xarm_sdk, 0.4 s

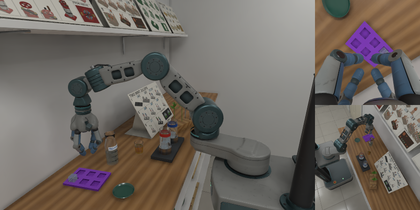R 672 108 147, 3 1 -100, 100 6 3, 31, tips 0 -25 157, 25 0 157, 0 25 158, -25 0 158. Base. Camera 148 696 564, 32 -90 -31, -94 -33 -2
arm.set_servo_cartesian([672.1, 108.1, 147.5, 178.2, -0.4, 93.3])
arm.set_gripper_position(164)
arm.move_thumb(0.0, -25.0, 157.3)
arm.move_index(25.1, 0.0, 157.1)
arm.move_middle(0.0, 24.9, 157.6)
arm.move_ring(-24.6, 0.0, 157.5)
base.move(0.0, 0.0, 0.0)

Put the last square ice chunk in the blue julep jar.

arm.set_servo_cartesian([727.7, 145.2, 111.6, 176.9, -0.2, 94.8])
arm.move_thumb(0.0, -24.4, 157.3)
arm.move_index(24.6, 0.0, 157.1)
arm.move_middle(0.0, 25.0, 157.6)
arm.move_ring(-24.0, 0.0, 157.5)
